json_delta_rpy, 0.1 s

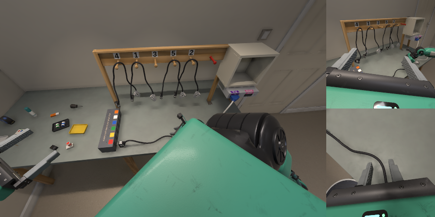R 343 -415 91, 61 7 -79, 13 -99 1, 38. L 471 71 470, 24 -97 -7, -96 -23 -16, 110. Camera 106 -58 803, 45 -48 -75, -73 -68 0

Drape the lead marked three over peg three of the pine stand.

{"right": {"position": {"x": 1.6, "y": 0.1, "z": -6.9}}}
